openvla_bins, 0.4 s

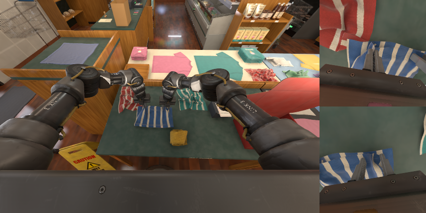R 47 9 830, -7 54 84, 100 3 6, 36. L -112 -4 818, 10 54 83, 99 -2 -11, 3. Base. Head 0 54. Camera 1503, 0 -58 -81

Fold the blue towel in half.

130 122 118 128 128 128 85 128 128 128 128 128 128 8 128 128 128 128 128
